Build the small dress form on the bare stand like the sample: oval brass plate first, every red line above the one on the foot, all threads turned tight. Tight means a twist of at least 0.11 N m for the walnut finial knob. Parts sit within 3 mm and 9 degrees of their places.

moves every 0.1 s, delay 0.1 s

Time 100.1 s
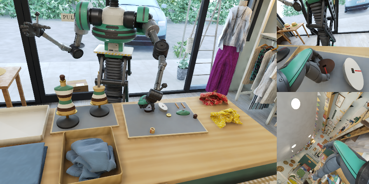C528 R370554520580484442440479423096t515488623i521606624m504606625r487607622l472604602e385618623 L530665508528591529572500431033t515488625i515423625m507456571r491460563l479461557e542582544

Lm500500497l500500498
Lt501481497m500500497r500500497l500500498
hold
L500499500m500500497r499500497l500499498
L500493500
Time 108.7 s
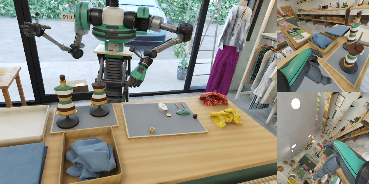C528 R370554520580484442440479423096t515488623i521606624m504606625r487607622l472604602e385618623 L497623493459591510522499597054t515501625i516406626m507457573r490460564l479461557e581556569

L539517501499519499500l501500502
L543520505500521499500e502513508
L546523509500524500500
L549526515500526500500
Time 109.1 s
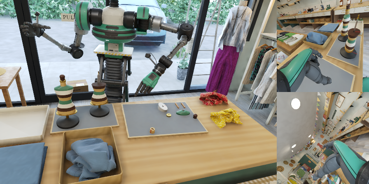C528 R370554520580484442440479423096t515488623i521606624m504606625r487607622l472604602e385618623 L515631494464591521549499587054t515501625i516406626m507457574r490460566l479461559e582558574

L549528519499527500500
L547531524499527500500
L544531527499526500500
L538529526500523499500
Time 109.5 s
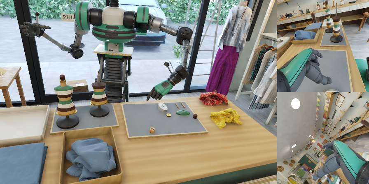C528 R370554520580484442440479423096t515488623i521606624m504606625r487607622l472604602e385618623 L537643503474591532578500562054t515501625i516406626m507457574r490460566l479461560e581564574

L531526522500519499500
L522521516500513499500
L514515509500507499500
L507509504
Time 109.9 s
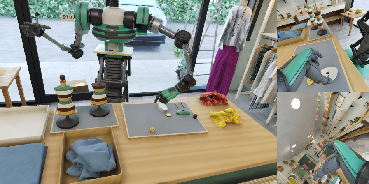C528 R370554520580484442440479423096t515488623i521606624m504606625r487607622l472604602e385618623 L551654513484591538592501539054t515501625i516406626m507457574r490460566l479461560e579569572

hold
hold
hold
hold
L501509500t500497500i499503500
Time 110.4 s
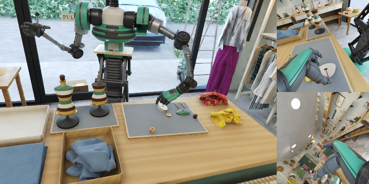C528 R370554520580484442440479423096t515488623i521606624m504606625r487607622l472604602e385618623 L553656514485591538593500537054t515501625i516406626m507457574r490460566l479461560e578570571

L501518499t500492500i499508500
L500521499500501500500t500489500i500511500e490510490
L500518500t500490500i500510500
L500511500t500490500i500510500
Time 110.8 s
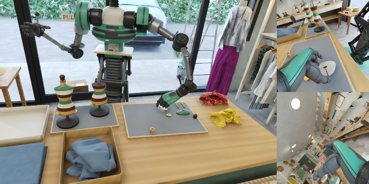C528 R370554520580484442440479423096t515488623i521606624m504606625r487607622l472604602e385618623 L553663514485591538593500536044t515494625i515414626m507457574r490460566l479461560e575573568

Lt500491500i500511500
Lt500491500i500512500
L500499500t500501499i500503499
Lt501494499i501508498m500500498r500500498l500500498
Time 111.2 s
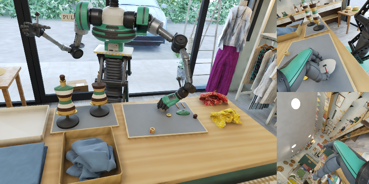C528 R370554520580484442440479423096t515488623i521606624m504606625r487607622l472604602e385618623 L553665514486591538593500536030t515486625i515424626m507457574r490460566l479461560e574575567

Lt501486498i502514497m500500497r500500497
Lt501482498i502515497m500500497l501500497
Lt501480497i502517497m500500497r500500497
Lm500500497r500500497l501499497
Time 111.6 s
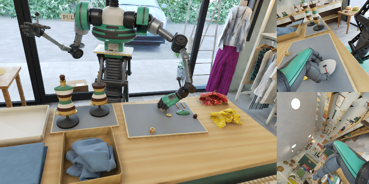C528 R370554520580484442440479423096t515488623i521606624m504606625r487607622l472604602e385618623 L553665513486591538593500536029t515485624i515426625m507457571r490460563l479461558e574575567

Li502518497m500500497
Li502518496m500500497r500500497l500500498
Lm500500497l500500498
L500499500m500500497r500499497l500500498
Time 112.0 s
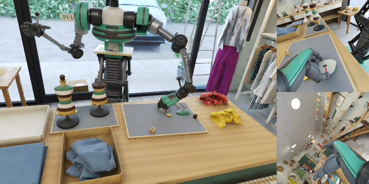C528 R370554520580484442440479423096t515488623i521606624m504606625r487607622l472604602e385618623 L553665513486591538593500536029t515485624i515426626m507457568r490460560l479460555e574575567

L500491500
L499481499500499500500m500499498r500499498l500499498
L497472495500493500500
L492466490500486500500
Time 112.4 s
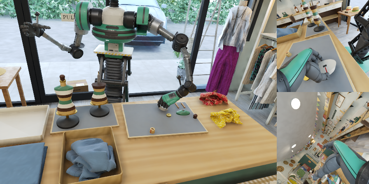C528 R370554520580484442440479423096t515488623i521606624m504606625r487607622l472604602e385618623 L553661513485591538593500536029t515485624i515426625m507456565r490459558l479460552e576573569

L483460482500480501500m500499499r499499499l500499499
L472456475500475501500
L463454473500471500500
L457455475500470500500
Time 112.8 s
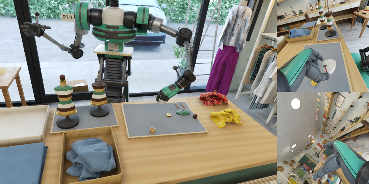C528 R370554520580484442440479423096t515488623i521606624m504606625r487607622l472604602e385618623 L546645505475591532579500561029t515485624i515426625m507455563r490458556l478458551e582564576

L455458481500472501500
L454462487500474501500
L455465492500476501500
L456468496500477501500e501489499
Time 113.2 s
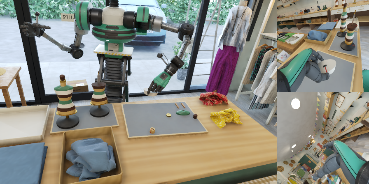C528 R370554520580484442440479423096t515488623i521606624m504606625r487607622l472604602e385618623 L526627496465592520548500588030t515485624i515426625m507455563r490458556l478458551e585557581

L457470499501478501500
L456471502500479501500
L455473505500480501500
L452472507500479501500
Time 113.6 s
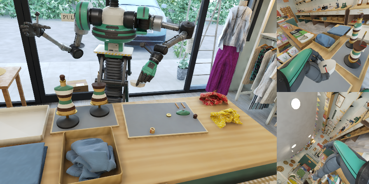C528 R370554520580484442440479423096t515488623i521606624m504606625r487607622l472604602e385618623 L507614495460591507518500598030t515485624i515426625m507455563r490458556l478458551e585554579

L446470510500477500500
L445471511500477500500
L450475510500480501500e467503453
L460482508500486501500e469499461
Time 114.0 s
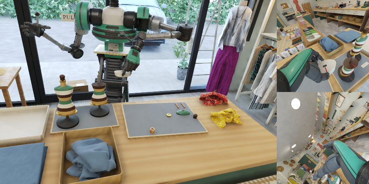C528 R370554520580484442440479423096t515488623i521606624m504606625r487607622l472604602e385618623 L485602498460591494486500599030t515485624i515426625m507455563r490458556l478458551e577557564

L472490504500493500500
L484495501501497500500
L494497500
hold
